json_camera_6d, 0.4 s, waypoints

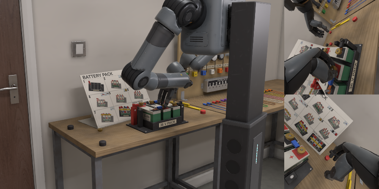R 167 -24 1895, 2 98 21, -79 -12 60, 45, tips 17 16 123, 26 78 124, 6 77 125, -15 77 121. L 118 50 1687, -28 94 20, 4 22 -97, 13, tips 21 -33 123, 25 -63 124, 6 -60 124, -14 -58 121. Base. Camera 538, 0 -98 -22
{"right": {"position": [0.167, -0.024, 1.895], "rotation": [-0.614, 0.179, -0.769, -0.789, -0.120, 0.602], "gripper": 0.045, "thumb": [0.017, 0.016, 0.123], "index": [0.026, 0.078, 0.124], "middle": [0.006, 0.077, 0.125], "ring": [-0.015, 0.077, 0.121]}, "left": {"position": [0.118, 0.050, 1.687], "rotation": [0.960, 0.262, 0.099, 0.041, 0.219, -0.975], "gripper": 0.013, "thumb": [0.021, -0.033, 0.123], "index": [0.025, -0.063, 0.124], "middle": [0.006, -0.060, 0.124], "ring": [-0.014, -0.058, 0.121]}, "base": [0.000, 0.000, 0.000]}

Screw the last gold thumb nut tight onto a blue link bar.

{"right": {"position": [0.167, -0.024, 1.896], "rotation": [-0.614, 0.178, -0.769, -0.789, -0.120, 0.602], "gripper": 0.045, "thumb": [0.017, 0.016, 0.124], "index": [0.027, 0.078, 0.124], "middle": [0.006, 0.078, 0.125], "ring": [-0.015, 0.077, 0.121]}, "left": {"position": [0.119, 0.049, 1.689], "rotation": [0.960, 0.265, 0.092, 0.032, 0.222, -0.975], "gripper": 0.018, "thumb": [0.021, -0.029, 0.123], "index": [0.025, -0.066, 0.124], "middle": [0.006, -0.063, 0.125], "ring": [-0.014, -0.061, 0.121]}, "base": [0.000, 0.000, -0.001]}
